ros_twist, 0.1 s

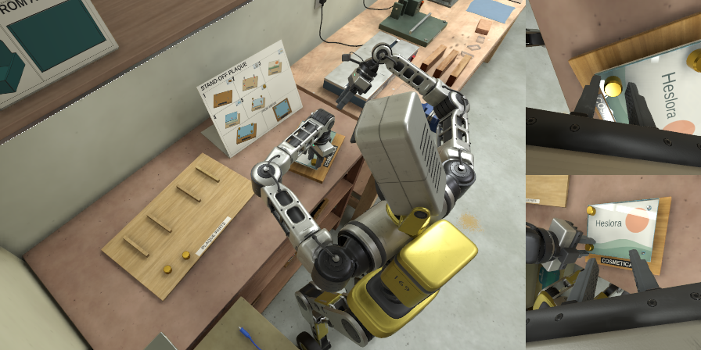R 501 -229 209, 10 58 -81, 68 -64 -37, 43. L 431 -76 59, 0 0 -100, 100 -6 0, 35. Base. Camera -90 514 1030, 48 -33 -81, -57 -82 0

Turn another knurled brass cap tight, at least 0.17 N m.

right_twist: {linear: {x: 0.000, y: 0.000, z: 0.000}, angular: {x: 0.00, y: 0.00, z: 0.00}}
right_gripper: {position: 0.043}
left_twist: {linear: {x: 0.000, y: 0.000, z: 0.000}, angular: {x: 0.00, y: 0.00, z: 0.00}}
left_gripper: {position: 0.035}
cmd_vel: {linear: {x: 0.000, y: 0.000}, angular: {z: 0.00}}
